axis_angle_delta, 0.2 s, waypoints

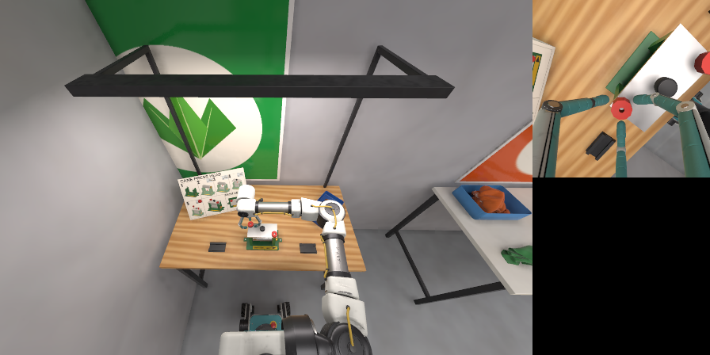R 533 79 162, 0 0 -100, -99 -13 0, 45, tips 0 -29 200, 25 15 200, -25 15 199. Base. Camera 60 -6 1119, 66 -1 -76, -2 -100 0

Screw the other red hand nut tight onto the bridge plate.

position: 0.0 0.0 0.0; rotation: 0.00 0.00 1.00 39.0; gripper: 4.5; thumb: 0.0 0.0 0.0; index: 0.0 0.0 0.0; middle: 0.1 0.0 0.0
base: 0.0 0.0 0.0
